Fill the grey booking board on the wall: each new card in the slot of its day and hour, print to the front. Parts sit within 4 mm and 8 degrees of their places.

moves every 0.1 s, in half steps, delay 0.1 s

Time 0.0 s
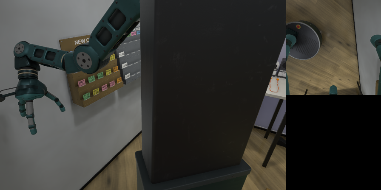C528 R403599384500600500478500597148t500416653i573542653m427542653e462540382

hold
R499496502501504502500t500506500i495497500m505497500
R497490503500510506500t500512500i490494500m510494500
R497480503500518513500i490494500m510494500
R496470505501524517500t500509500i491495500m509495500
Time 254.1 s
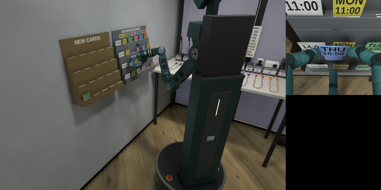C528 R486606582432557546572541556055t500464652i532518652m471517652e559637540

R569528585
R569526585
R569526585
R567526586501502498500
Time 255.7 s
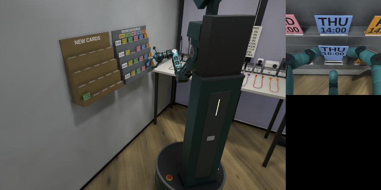C528 R520623634432557546572541556055t500464652i532518652m471517652e581629560

hold
hold
R500512500500498500500
R500524500
R502528501500498500500
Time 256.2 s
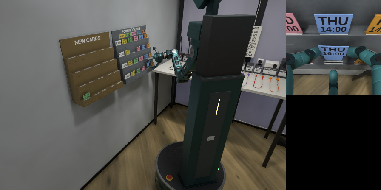C528 R520624634432557546572541556055t500464652i532518652m471517652e581629560

R500526500
R500526500
R501526498
R501526498
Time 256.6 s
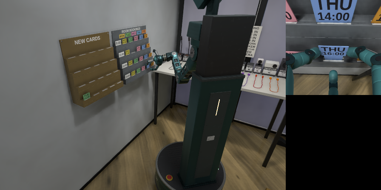C528 R520630634431557545571541557055t500464652i532518652m471517652e581631558

R500524500
hold
R500504500
hold
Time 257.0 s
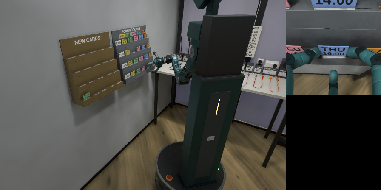C528 R520634634431557545571541557055t500464652i532518652m471517652e581632557

hold
Rt500501500i498499500
R502498499t500501500i499500500
R510496493t500499500i501501500m499501500
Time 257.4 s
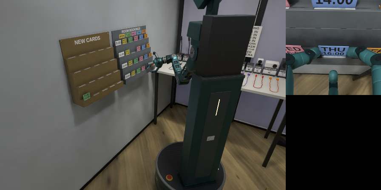C528 R520634634431557545571541557055t500464652i532518652m471517652e581632557

R518494487t500498500i502501500m498501500
R524494476t500497500i502501500m497502500
R523494465t500495500i504502500m494504500
R505496447
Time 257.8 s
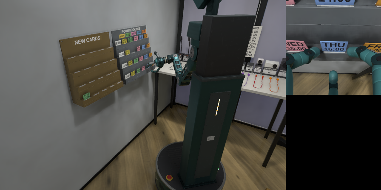C528 R523633631431557545571541557058t500462652i534519652m469518652e583634555

R480500432t500497500
R456502416
R441502410
R432500403
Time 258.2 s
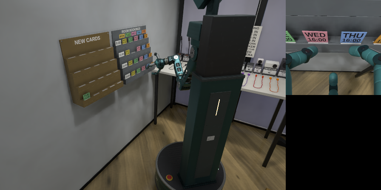C528 R521633618432557545572541557067t500458652i536521652m464521652e582640545

R430500403499502502500
R432500403
R432500403
R432500403500500500500
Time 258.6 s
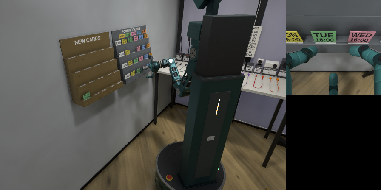C528 R507633598432557546572541556067t500458652i536521652m464521652e578647531

R434500404
R434500404
R434500404
R432500403
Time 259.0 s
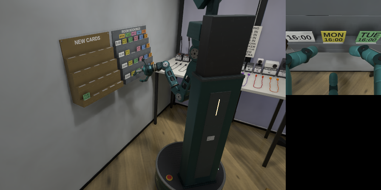C528 R493633578432557546573541556068t500458652i536521652m464521652e576650520

R432500403
R432500403
R434500406
R432500403
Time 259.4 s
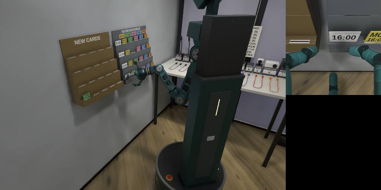C528 R479633558432557546573541556068t500458652i536521652m464521652e573650513

R432500403
R432500403
R432500403
R432500403
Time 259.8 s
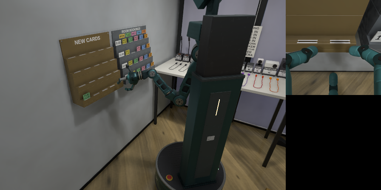C528 R466633537432557546573541556068t500458652i536521652m464521652e567650508

R434500404
R434500404
R434500406
R432500405
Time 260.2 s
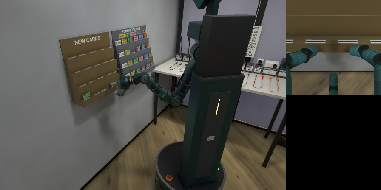C528 R452633517432557546573541556068t500458652i536521652m464521652e557646501

R432500403
R434500404
R436500406
R437496415
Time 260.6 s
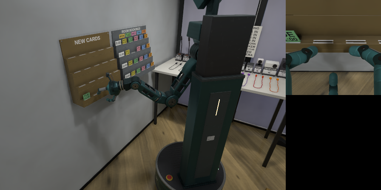C528 R438633498432557546573541556068t500458652i536521652m464521652e546640493

R442496429
R447498453
R453502476
R461506497
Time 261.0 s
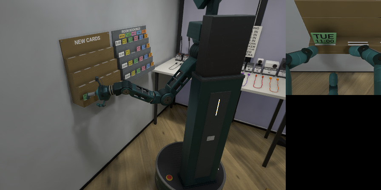C528 R426633483432557546573541556068t500458652i536521652m464521652e536632485

R468508509
R477506514
R484502512
R491500508
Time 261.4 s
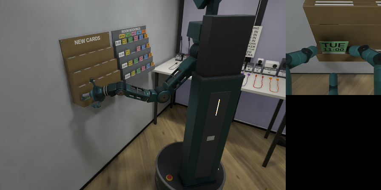C528 R419634483432557546572541556068t500458652i536521652m464521652e532628484

R495500503
hold
hold
hold
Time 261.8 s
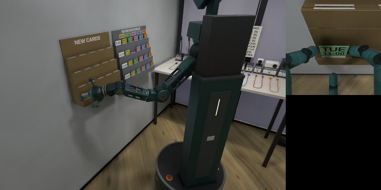C528 R418634484432557546572541556068t500458652i536521652m464521652e531627485

Rt500505500i496498500m504498500
hold
Rt500505500i496498500
Rt500504500i496498500m504498500
hold
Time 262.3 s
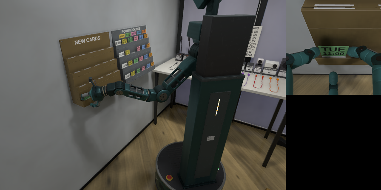C528 R418634484432557546572541556058t500463652i533519652m468519652e531627485

hold
R501496502t500503499i496498499m502499500
R499490502
R500478500
R500464500
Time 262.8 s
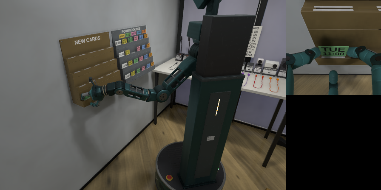C528 R418634484432557546572541556055t500464652i532519653m470517652e531627485

R502454499
R502448499
R511452499
R521460506
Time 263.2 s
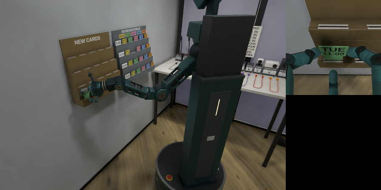C528 R418625484432557546572541556055t500464652i532519652m471517652e529625484

R537468523
R549474546
R558474567
R560470580
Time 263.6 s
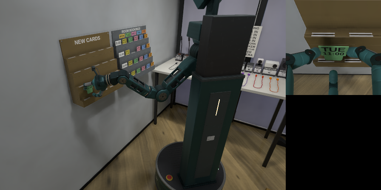C528 R425618488432557546572541556055t500464652i532518652m471517652e531628486

R558468588
R555468591
R552468592
R552468592
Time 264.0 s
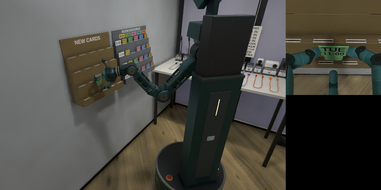C528 R437612506432557546572541556055t500464652i532518652m471517652e535633495

R550466592
R550468592
R552468592
R552468592
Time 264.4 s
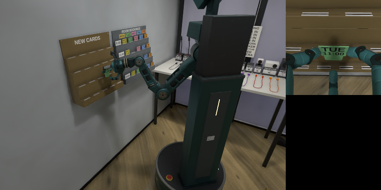C528 R447605525432557546572541556055t500464652i532518652m471517652e536634506

R552466592
R552466592
R552468592
R550468592
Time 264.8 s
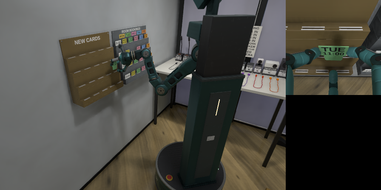C528 R458598544432557546572541556055t500464652i532518652m471517652e537632519

R550468592
R553468590
R552468592
R552468592
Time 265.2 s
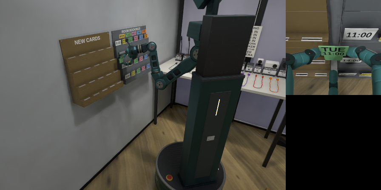C528 R468592563432557546572541556055t500464652i532518652m471517652e539628534

R552468592
R552466592
R550468594
R545468596
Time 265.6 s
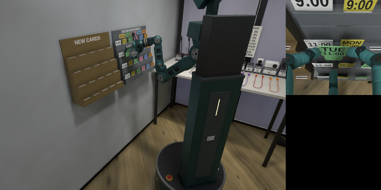C528 R479585582432557546572541556055t500464652i532518652m471517652e545622550

R538474592
R528480583
R518492568
R509500548
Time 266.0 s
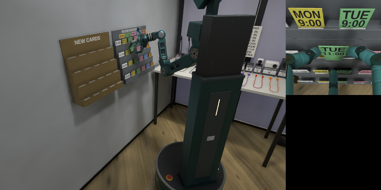C528 R487580601432557546572541556055t500464652i532518652m471517652e552615562

R504506530
R500506515
R498506506
R499504502
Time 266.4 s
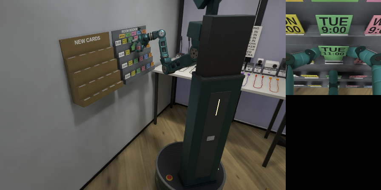C528 R488580608432557546572541556055t500464652i532518652m471517652e555613565

hold
hold
R500512500
R502526501500498500500
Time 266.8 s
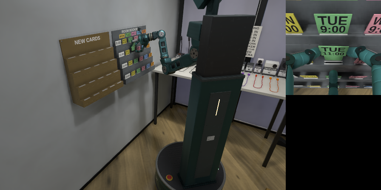C528 R488581609432557546572541556055t500464652i532518652m471517652e555613565

R502530501
R502528501
R501526498
R499528498
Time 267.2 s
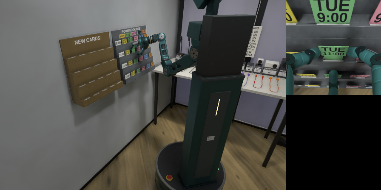C528 R488587609432557545572541556055t500464652i532518652m471517652e556617563

R498526499
R500522500
R502514501
hold
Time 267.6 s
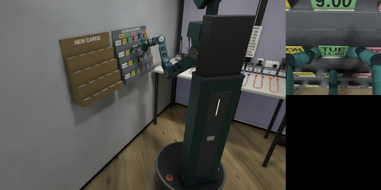C528 R488592608432557545572541556055t500464652i532518652m471517652e557621560

hold
hold
Rt500501500i498499500
R501500498t500499500i499500500
R509496492i501501500m499501500
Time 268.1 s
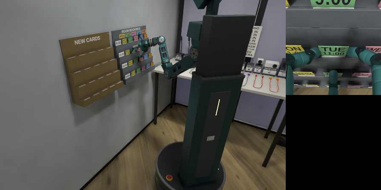C528 R488592609432557545572541556055t500464652i532519652m471517652e558621560

R518494487t500498500i502501500m498501500
R533490478t500498500i502501500m497502500
R544484471t500495500i504502500m494504500
R554480464
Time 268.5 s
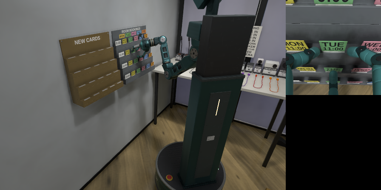C528 R491591606432557545572541556058t500462652i534519653m469518652e559622560

R560478459
R562480458
R560480459
R552484465
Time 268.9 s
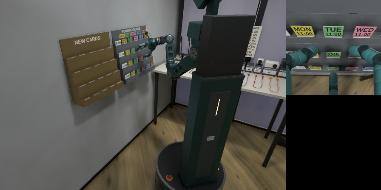C528 R503587598432557546572541556067t500458652i536521653m464521652e564623561

R539486474
R526490483
R516494488
hold
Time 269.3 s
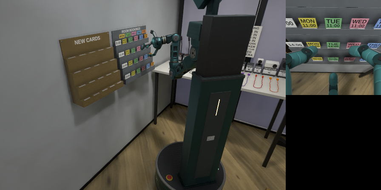C528 R512584592432557545572541556067t500458652i536521653m464521652e569623563

hold
hold
hold
hold
